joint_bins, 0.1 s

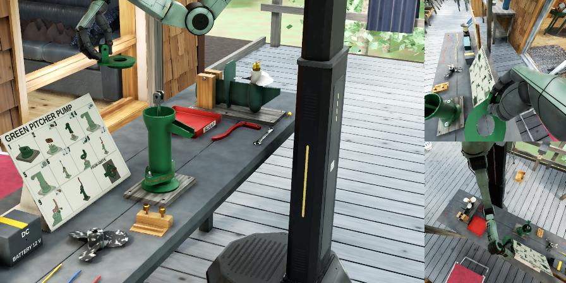R joints -37 34 90 26 -105 6, 478 463 1179, -48 5 -88, 57 78 -26, 20, tips 19 39 148, 30 76 150, 8 79 150, -14 51 67. Torso joints 843. Base. Camera -719 2273 1761, 38 -84 -38, -91 -41 1

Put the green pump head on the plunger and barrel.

123 123 138 121 129 143 10 128 128 128 128 128 128 128 128 128 128 128 128 128 128 128 128
